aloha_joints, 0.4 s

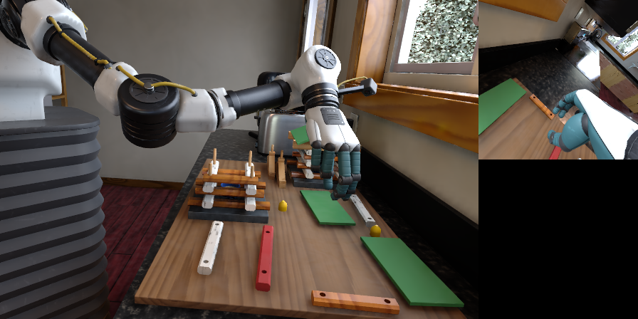R joints 20 59 75 17 -112 100, 317 -707 178, 0 -3 -100, -57 -82 2, 32, tips 15 23 124, 24 71 125, 6 70 125, -10 40 66, -22 39 60. Torso joints 460. Base. Camera -160 -960 366, 67 69 -28, 73 -68 6
[0.349, 1.034, 1.316, 0.291, -1.958, 1.753, 0.34, 0.015, 0.023, 0.124, 0.024, 0.071, 0.125, 0.006, 0.070, 0.125, -0.010, 0.040, 0.066, -0.022, 0.039, 0.060, 0.460, 0.000, 0.000, 0.000]

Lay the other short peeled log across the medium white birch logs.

[0.349, 1.034, 1.319, 0.291, -1.961, 1.754, 0.34, 0.015, 0.023, 0.124, 0.024, 0.071, 0.125, 0.006, 0.070, 0.125, -0.010, 0.040, 0.066, -0.021, 0.039, 0.060, 0.460, -0.019, -0.051, 0.040]
